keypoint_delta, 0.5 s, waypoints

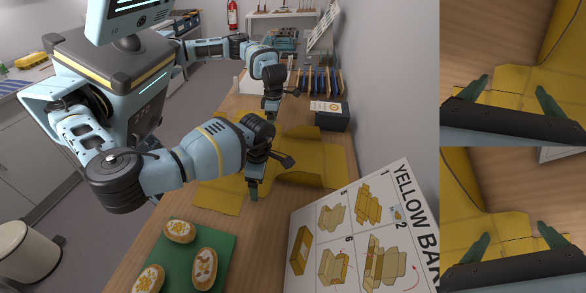R 73 509 388, 6 100 2, -32 4 -95, 100. L 173 508 683, 3 100 -7, -32 -6 -94, 100. Base. Camera 533, -6 67 74, 100 9 0

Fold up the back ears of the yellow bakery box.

R499514501500501496500498496 L499514499502502503502498503
